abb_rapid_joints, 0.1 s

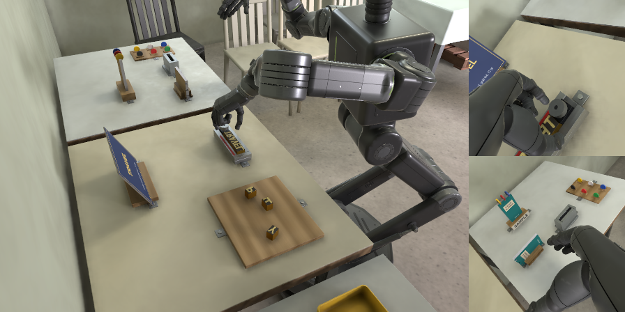R joints 12 68 49 130 -95 102 -87, 366 -382 289, 40 63 -66, 68 -69 -25, 96, tips 15 -12 123, 21 106 124, 4 106 125, -13 107 122, -28 104 102. L joints 113 14 -114 117 56 -72 106, 436 -21 54, 0 0 -100, -99 13 0, 31, tips 15 -15 124, 15 -78 126, 6 -44 74, -10 -40 66, -22 -39 59. Torso joints 217. Base. Camera 542 907 694, -11 -77 -63, -99 14 0
T_ROB_R: MoveAbsJ [11.8,67.6,48.5,129.8,-95.3,101.6,-86.7], vmax, fine, tool0;
T_ROB_R: g_MoveTo 96.0;
T_ROB_R: Set_thumb [15.0,-12.1,123.1];
T_ROB_R: Set_index [21.1,105.6,124.2];
T_ROB_R: Set_middle [4.0,106.3,125.3];
T_ROB_R: Set_ring [-12.5,106.7,121.6];
T_ROB_R: Set_little [-28.2,104.4,102.2];
T_ROB_L: MoveAbsJ [112.7,13.9,-113.9,117.2,55.9,-71.5,106.4], vmax, fine, tool0;
T_ROB_L: g_MoveTo 30.6;
T_ROB_L: Set_thumb [15.4,-15.0,124.5];
T_ROB_L: Set_index [15.0,-77.6,125.5];
T_ROB_L: Set_middle [6.1,-43.7,74.1];
T_ROB_L: Set_ring [-9.5,-40.2,65.8];
T_ROB_L: Set_little [-21.6,-39.1,59.2];
Set_torso [217.1];
Set_base [0.0,0.0,0.0];

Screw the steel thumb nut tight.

T_ROB_R: MoveAbsJ [12.0,68.0,48.5,129.9,-95.0,101.6,-86.4], vmax, fine, tool0;
T_ROB_R: Set_thumb [14.9,-12.0,123.1];
T_ROB_L: MoveAbsJ [113.1,12.2,-112.5,114.7,57.7,-71.7,105.1], vmax, fine, tool0;
T_ROB_L: Set_thumb [15.9,-14.7,124.5];
T_ROB_L: Set_index [15.0,-78.5,125.5];
T_ROB_L: Set_middle [5.8,-43.6,73.6];
T_ROB_L: Set_ring [-9.5,-40.2,66.0];
T_ROB_L: Set_little [-21.5,-39.1,59.3];
Set_base [0.0,-0.1,0.0];
